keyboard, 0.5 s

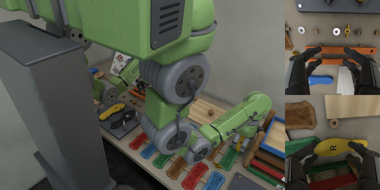R 451 684 569, 14 98 11, 69 -17 70, 80, tips 18 -48 146, 18 48 147, -18 48 147, -18 -49 146. L 18 650 905, 0 100 -1, -74 0 67, 55, tips 19 35 146, 18 -35 146, -18 -36 146, -18 36 146. Base. Camera 709, -1 59 81, 100 1 0

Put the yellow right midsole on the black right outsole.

R> d23 r2 w27 i2 l2 ring 0 1 0
